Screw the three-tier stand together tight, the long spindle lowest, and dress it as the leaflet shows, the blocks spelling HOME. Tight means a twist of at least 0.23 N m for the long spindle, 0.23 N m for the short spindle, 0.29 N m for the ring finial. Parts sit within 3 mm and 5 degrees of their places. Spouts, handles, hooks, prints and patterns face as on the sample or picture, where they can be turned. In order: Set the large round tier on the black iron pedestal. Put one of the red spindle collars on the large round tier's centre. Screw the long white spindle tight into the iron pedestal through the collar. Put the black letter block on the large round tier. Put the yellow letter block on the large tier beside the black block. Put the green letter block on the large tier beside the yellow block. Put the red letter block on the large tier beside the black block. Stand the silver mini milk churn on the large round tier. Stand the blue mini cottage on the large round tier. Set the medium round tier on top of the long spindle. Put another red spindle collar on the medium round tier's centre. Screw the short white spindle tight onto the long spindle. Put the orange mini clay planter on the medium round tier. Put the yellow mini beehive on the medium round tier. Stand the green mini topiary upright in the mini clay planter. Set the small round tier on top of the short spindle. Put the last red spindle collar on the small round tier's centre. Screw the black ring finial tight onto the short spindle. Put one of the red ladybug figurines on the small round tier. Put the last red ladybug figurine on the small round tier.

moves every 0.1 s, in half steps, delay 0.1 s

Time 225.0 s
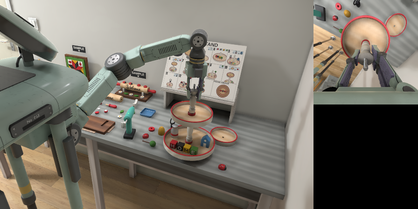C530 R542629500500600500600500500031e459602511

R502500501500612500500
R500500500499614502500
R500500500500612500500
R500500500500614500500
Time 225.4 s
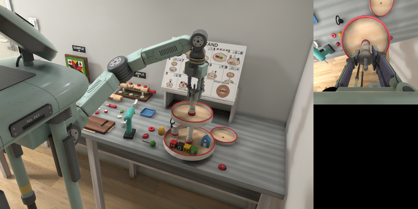C530 R542629500500600500570500429031e461606512

R500500500500612500500
R501500498500612500500
R501500498500612500500
R501500498500612500500e503500499
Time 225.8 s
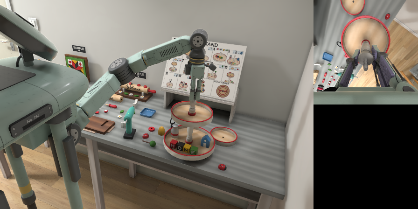C530 R542629501500600500498500400031e462608513

R501500498500612500500
R501500498500614500500e501496498
R501500498499612502500
R498500499500612500500e500498500
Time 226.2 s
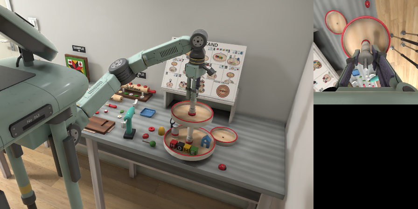C530 R543629501500600500428500431031e463608513

R498500499500614500500
R500500500500612500500e498498499
R500500500500612500500
R498500499500612500500e497498501
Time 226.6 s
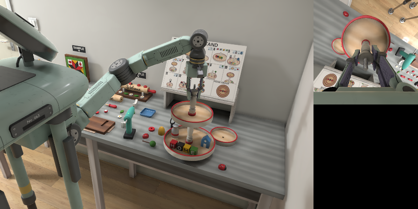C530 R543629500500600500400500503031e463608512

R498500499500614500500
R500500500502612501500e500498500
R500500500502614501500
R498500499500612500500e497498501
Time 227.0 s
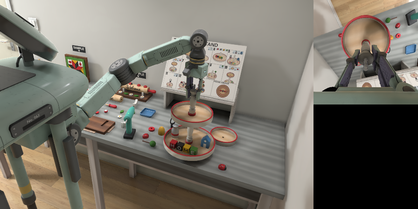C530 R543629500500600500432500574031e463609513

R497500501500610500500
R499500502500590500500
R499500502500564500500e500498500
R500500500500532500500
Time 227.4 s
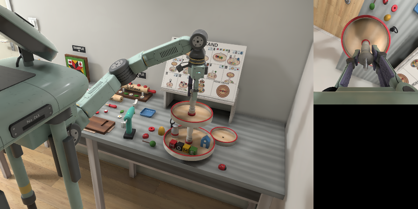C530 R542629500500600500495500600031e463609513

R499500502500512500500
hold
hold
R500500500500498500513
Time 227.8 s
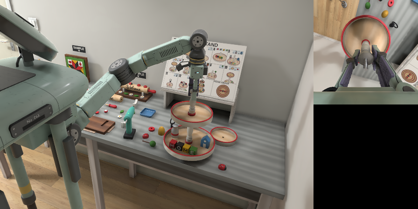C530 R542629500500600500505500600031e462609513

hold
hold
R500500500
hold
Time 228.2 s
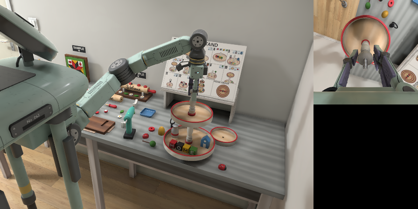C530 R542629500500600500504500600044e462609513

hold
R500500500500498500500
R500500500500480500500
R500500500500458500500
R500500500500428500500
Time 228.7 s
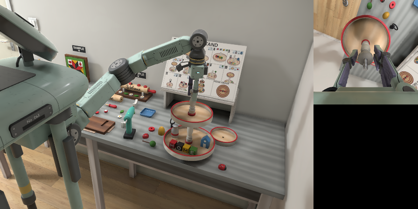C530 R542629500500600500495500600044e462608513

R500500500500402500500
R500500500500390500500
R500500500500388500500
R500500500500390500500
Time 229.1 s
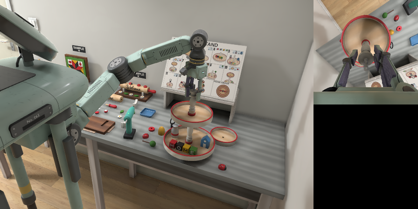C530 R542629500500600500433500575044e461606512

R499500502500388500500
R499500502500388500500
R500500500500386500500
R501498498500388500500
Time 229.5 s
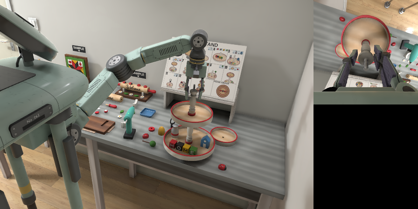C530 R542629500499600500400499505044e460604511

R500500500500388500500
R500500500501390498500
R500500500501388498500
R500500500500388500500e497492497
